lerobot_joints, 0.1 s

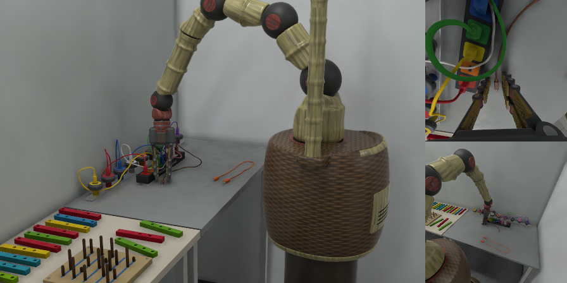R joints -3 39 28 85 17 34 -134, 601 75 24, -10 15 -98, -84 -54 0, 28. Torso joints 292. Base. Camera -613 1675 734, 51 -82 -28, -85 -53 0
{"j1.pos": -3.0, "j2.pos": 38.9, "j3.pos": 28.5, "j4.pos": 84.7, "j5.pos": 16.5, "j6.pos": 33.9, "j7.pos": -133.8, "grip.pos": 21, "t1.pos": 292.5, "forward.pos": 0.0, "left.pos": 0.0, "turn_left.pos": 0.0}

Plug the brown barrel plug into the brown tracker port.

{"j1.pos": -3.0, "j2.pos": 39.0, "j3.pos": 28.6, "j4.pos": 84.7, "j5.pos": 16.9, "j6.pos": 33.6, "j7.pos": -134.1, "grip.pos": 0, "t1.pos": 292.3, "forward.pos": 0.0, "left.pos": 0.2, "turn_left.pos": 0.0}
